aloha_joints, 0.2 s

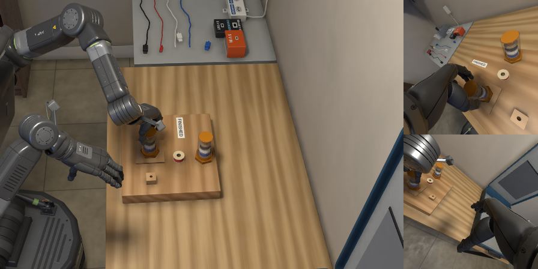R joints 136 58 -81 109 -85 93 -137, 461 -243 307, 0 0 -100, 99 17 0, 96, tips 15 -12 123, 21 106 124, 4 106 125, -13 107 122, -28 104 102. L joints 138 0 -125 79 108 -94 132, 549 55 140, 0 0 -100, -35 -94 0, 56, tips 15 -11 124, 24 -82 126, 6 -82 125, -10 -40 66, -21 -39 60. Torso joints 168. Camera 747 -1055 1467, -2 65 -76, 99 10 5
[2.401, -0.006, -2.181, 1.371, 1.878, -1.648, 2.304, 0.58, 0.015, -0.011, 0.124, 0.024, -0.082, 0.126, 0.006, -0.082, 0.125, -0.010, -0.040, 0.066, -0.021, -0.039, 0.060, 2.374, 1.021, -1.418, 1.896, -1.475, 1.618, -2.397, 1.00, 0.015, -0.012, 0.123, 0.021, 0.106, 0.124, 0.004, 0.106, 0.125, -0.013, 0.107, 0.122, -0.028, 0.104, 0.102, 0.168]

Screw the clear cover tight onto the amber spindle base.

[2.234, -0.056, -2.061, 1.079, 1.930, -1.956, 2.610, 0.58, 0.015, -0.011, 0.124, 0.024, -0.082, 0.126, 0.006, -0.082, 0.125, -0.010, -0.040, 0.066, -0.022, -0.039, 0.060, 2.376, 1.020, -1.417, 1.895, -1.474, 1.620, -2.397, 1.00, 0.015, -0.012, 0.123, 0.021, 0.106, 0.124, 0.004, 0.106, 0.125, -0.013, 0.107, 0.122, -0.028, 0.104, 0.102, 0.167]
